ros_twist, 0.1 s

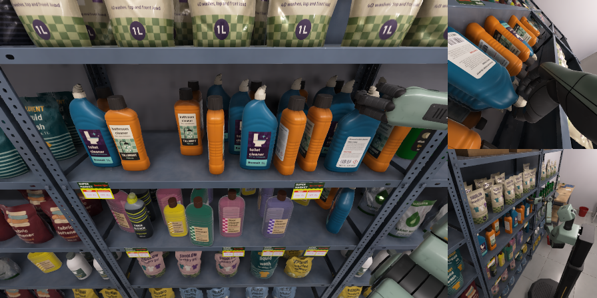R 585 -397 1382, 100 2 4, -2 100 0, 49, tips 19 22 149, 31 90 150, 8 90 150, -13 48 80. Base. Head 0 31. Camera 120 0 1512, 85 0 -52, 0 -100 0

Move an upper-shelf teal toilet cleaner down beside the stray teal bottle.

twist: {linear: {x: 0.029, y: -0.012, z: 0.006}, angular: {x: 0.01, y: 0.01, z: -0.03}}
gripper: {position: 0.034}
thumb: {thumb_x: 0.000, thumb_y: 0.042, thumb_z: 0.000}
index: {index_x: 0.000, index_y: -0.033, index_z: 0.000}
middle: {middle_x: 0.000, middle_y: -0.031, middle_z: 0.000}
ring: {ring_x: 0.000, ring_y: 0.000, ring_z: 0.000}
cmd_vel: {linear: {x: 0.000, y: 0.000}, angular: {z: 0.00}}
head: {pan: 0.00, tilt: 0.00}
